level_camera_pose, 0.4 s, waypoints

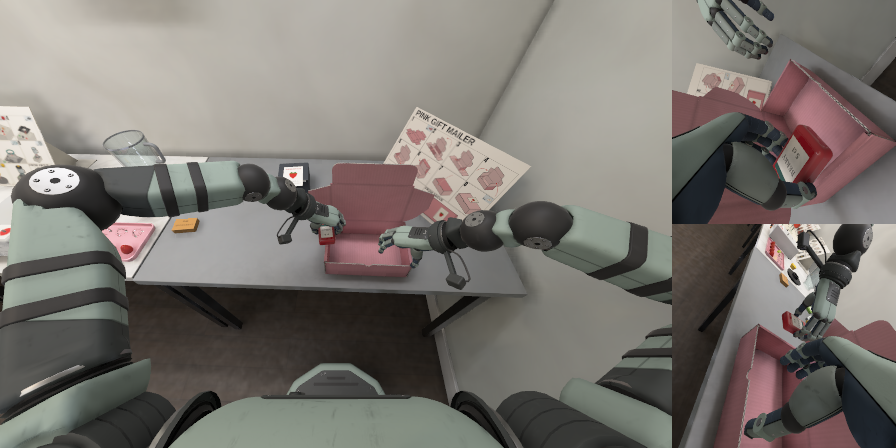R 148 475 269, -7 100 5, -87 -9 49, 68, tips 12 -1 105, 17 79 106, 3 80 106, -11 80 102. L -24 509 370, -2 98 20, -100 -1 -7, 41, tips 13 -10 104, 18 -63 105, 4 -64 105, -11 -63 102. Base. Head 0 52. Camera 1452, 0 79 61, 100 0 0
R537619317493600505413491549068t500500500i500500500m500500500r500500500 L494627342498598520400499493041t500500500i500500500m500500500r500500500 B500500500 E500500

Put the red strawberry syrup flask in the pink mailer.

L514628346501598521400500504026t500482497i500511498m500504499r500502500
